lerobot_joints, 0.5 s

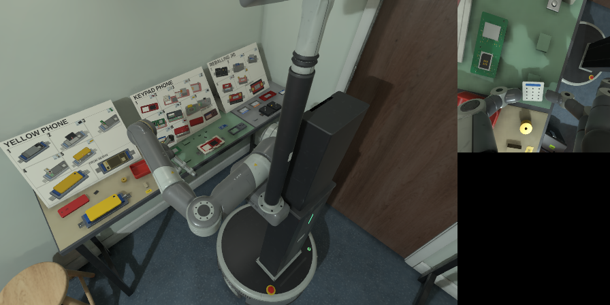R joints -102 97 -99 110 -59 -122 17, 404 304 12, 0 -26 -97, -97 -25 7, 41, tips 0 -33 158, 30 124 158, 0 31 160, -30 124 158. Torso joints 662. Base. Camera -309 568 859, 53 -46 -72, -65 -76 0
{"j1.pos": -102.4, "j2.pos": 96.8, "j3.pos": -99.3, "j4.pos": 110.4, "j5.pos": -59.5, "j6.pos": -122.4, "j7.pos": 17.5, "grip.pos": 27, "thumb_x.pos": 0.0, "thumb_y.pos": -33.5, "thumb_z.pos": 157.7, "index_x.pos": 30.3, "index_y.pos": 123.9, "index_z.pos": 157.8, "middle_x.pos": 0.0, "middle_y.pos": 30.9, "middle_z.pos": 160.3, "ring_x.pos": -30.3, "ring_y.pos": 123.9, "ring_z.pos": 157.8, "t1.pos": 661.9, "forward.pos": 0.0, "left.pos": 0.0, "turn_left.pos": 0.0}

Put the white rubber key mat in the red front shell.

{"j1.pos": -102.4, "j2.pos": 96.8, "j3.pos": -99.3, "j4.pos": 110.4, "j5.pos": -59.5, "j6.pos": -122.4, "j7.pos": 17.5, "grip.pos": 20, "thumb_x.pos": 0.0, "thumb_y.pos": -30.5, "thumb_z.pos": 157.6, "index_x.pos": 30.3, "index_y.pos": 124.4, "index_z.pos": 157.8, "middle_x.pos": 0.0, "middle_y.pos": 25.7, "middle_z.pos": 159.3, "ring_x.pos": -30.3, "ring_y.pos": 124.4, "ring_z.pos": 157.8, "t1.pos": 661.9, "forward.pos": 0.0, "left.pos": 0.0, "turn_left.pos": 0.0}
